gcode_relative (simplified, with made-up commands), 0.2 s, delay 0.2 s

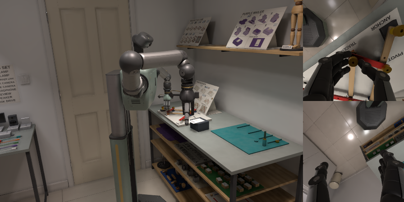R 379 -346 374, 0 -1 -100, 0 100 -1, 126, tips 0 -75 145, 23 74 147, 0 74 147, -23 74 147. L 122 707 84, 0 0 -100, 11 99 0, 21, tips 0 19 146, 23 -14 146, 0 -19 147, -23 -14 146. Base. Camera 457 -1538 800, -21 94 -27, 98 20 -5

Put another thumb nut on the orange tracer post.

T2 G91 G1 X0.4 Y-0.3 Z-3.4 A0.0 B0.0 C0.0 S5.9
